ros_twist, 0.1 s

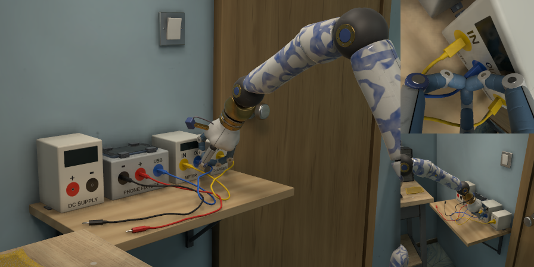R 672 -41 51, 59 -2 -80, 36 -89 29, 1, tips 0 -10 133, 5 2 130, -8 4 133. Base. Camera -285 869 398, 72 -67 -20, -68 -73 0

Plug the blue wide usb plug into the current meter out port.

twist: {linear: {x: -0.015, y: -0.001, z: 0.010}, angular: {x: 0.00, y: 0.00, z: 0.00}}
gripper: {position: 0.000}
thumb: {thumb_x: 0.000, thumb_y: -0.050, thumb_z: 0.020}
index: {index_x: 0.060, index_y: 0.030, index_z: 0.030}
middle: {middle_x: -0.060, middle_y: 0.030, middle_z: 0.030}
cmd_vel: {linear: {x: 0.003, y: 0.000}, angular: {z: 0.00}}
